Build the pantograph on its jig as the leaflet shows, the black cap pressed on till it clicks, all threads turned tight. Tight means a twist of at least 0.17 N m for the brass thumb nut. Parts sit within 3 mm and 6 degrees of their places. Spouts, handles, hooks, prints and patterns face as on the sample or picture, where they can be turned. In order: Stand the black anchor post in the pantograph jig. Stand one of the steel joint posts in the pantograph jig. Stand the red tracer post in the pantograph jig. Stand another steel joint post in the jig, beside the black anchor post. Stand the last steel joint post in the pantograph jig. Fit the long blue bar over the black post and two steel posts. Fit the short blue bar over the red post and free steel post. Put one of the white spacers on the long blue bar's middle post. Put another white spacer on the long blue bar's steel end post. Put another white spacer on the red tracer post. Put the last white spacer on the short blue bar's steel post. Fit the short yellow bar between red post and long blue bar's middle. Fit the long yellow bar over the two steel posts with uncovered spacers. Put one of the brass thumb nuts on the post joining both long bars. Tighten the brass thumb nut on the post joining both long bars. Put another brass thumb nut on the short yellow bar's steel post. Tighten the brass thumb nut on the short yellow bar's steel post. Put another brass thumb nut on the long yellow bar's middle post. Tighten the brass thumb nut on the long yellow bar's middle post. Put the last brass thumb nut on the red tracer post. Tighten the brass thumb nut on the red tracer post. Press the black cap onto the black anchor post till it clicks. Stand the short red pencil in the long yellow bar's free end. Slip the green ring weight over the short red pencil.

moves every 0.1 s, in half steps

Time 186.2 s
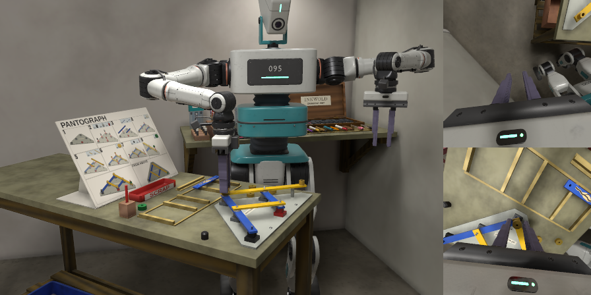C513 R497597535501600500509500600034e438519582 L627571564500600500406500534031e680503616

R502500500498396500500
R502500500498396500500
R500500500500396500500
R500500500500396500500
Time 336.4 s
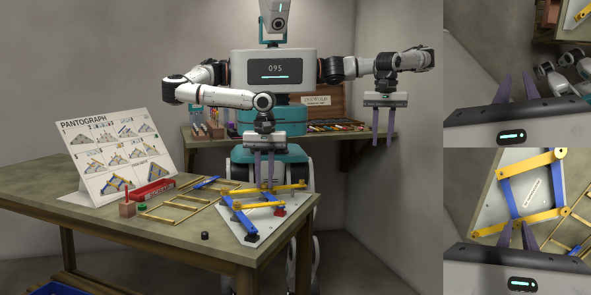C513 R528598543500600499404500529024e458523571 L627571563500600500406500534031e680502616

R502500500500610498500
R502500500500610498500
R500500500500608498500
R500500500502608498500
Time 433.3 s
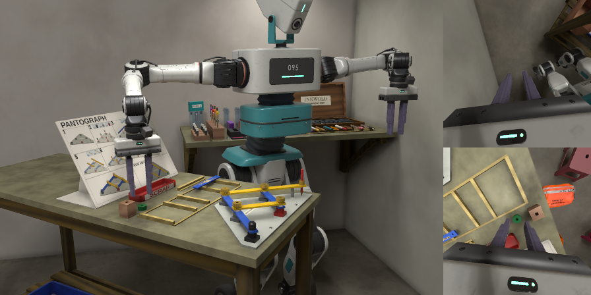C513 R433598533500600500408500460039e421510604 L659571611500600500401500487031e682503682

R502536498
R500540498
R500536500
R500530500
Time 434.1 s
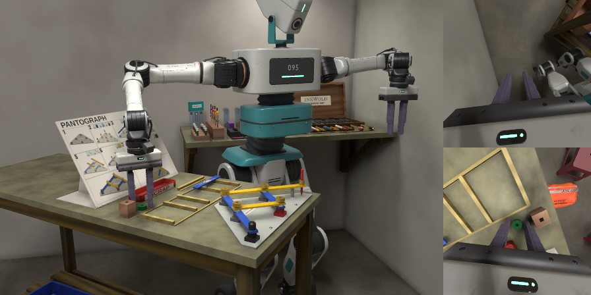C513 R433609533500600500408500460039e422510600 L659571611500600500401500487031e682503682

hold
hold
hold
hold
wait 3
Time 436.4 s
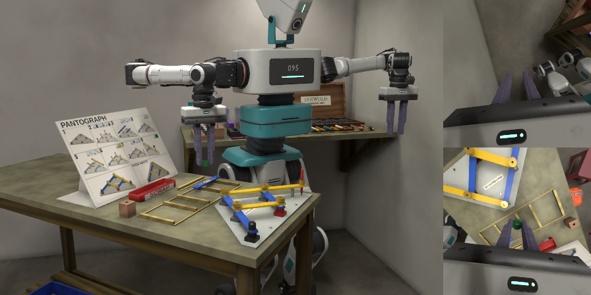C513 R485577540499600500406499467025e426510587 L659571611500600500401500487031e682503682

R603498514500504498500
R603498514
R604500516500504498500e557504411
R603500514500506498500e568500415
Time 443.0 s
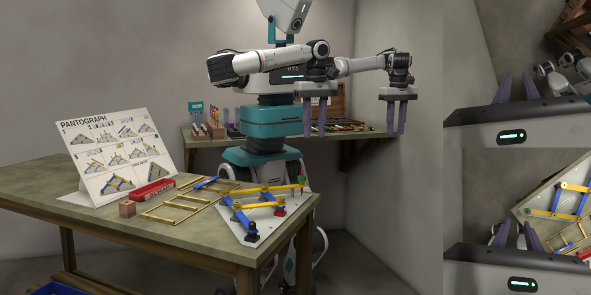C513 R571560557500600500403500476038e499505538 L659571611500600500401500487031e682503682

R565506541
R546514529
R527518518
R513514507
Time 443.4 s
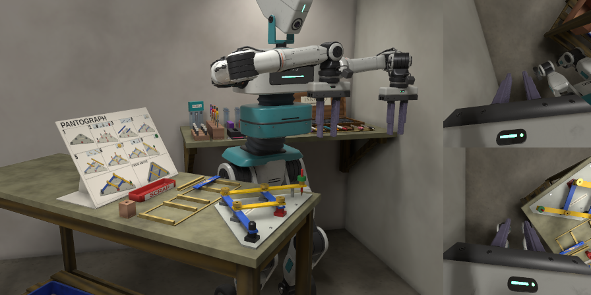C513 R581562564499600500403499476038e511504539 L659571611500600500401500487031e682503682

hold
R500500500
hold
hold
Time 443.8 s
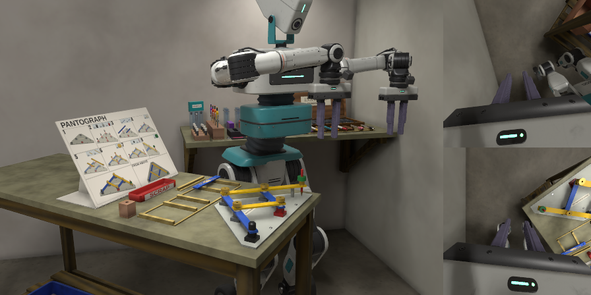C513 R582563564500600500403500476038e512505539 L659571611500600500401500487031e682503682

hold
hold
hold
hold
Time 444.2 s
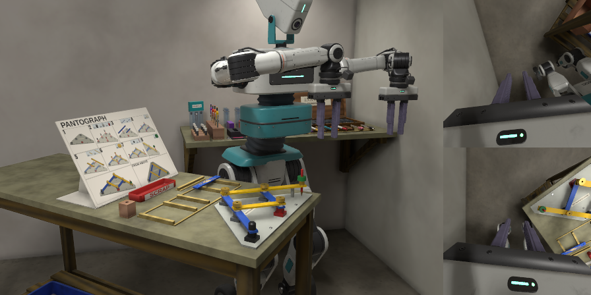C513 R582563564500600500403500476038e512505539 L659571611500600500401500487031e682503682

hold
hold
hold
hold
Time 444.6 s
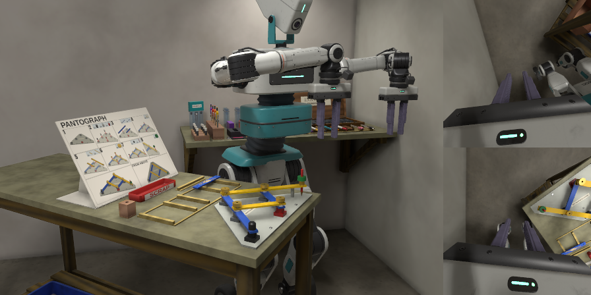C513 R582563564500600500403500476038e512505539 L659571611500600500401500487031e682503682

done
